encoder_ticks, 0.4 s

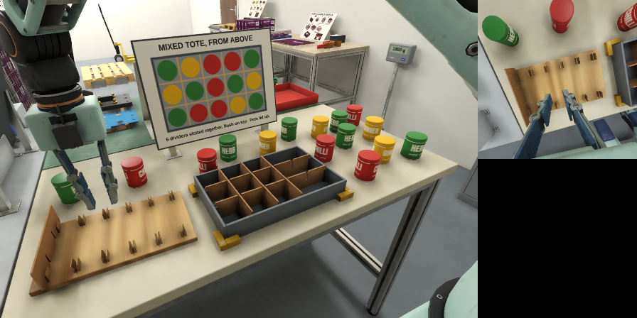R joints -37 45 -1 78 1 57 35, 504 348 119, 0 -1 -100, 2 -100 1, 28. Torso joints 375. Base. Camera 36 242 436, 79 -31 -53, -38 -92 -4
1626,2558,2036,2940,2056,2699,2445,28,375,0,0,2048

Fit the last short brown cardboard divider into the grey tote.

1553,2685,2039,2706,2057,2801,2528,28,375,0,0,2048
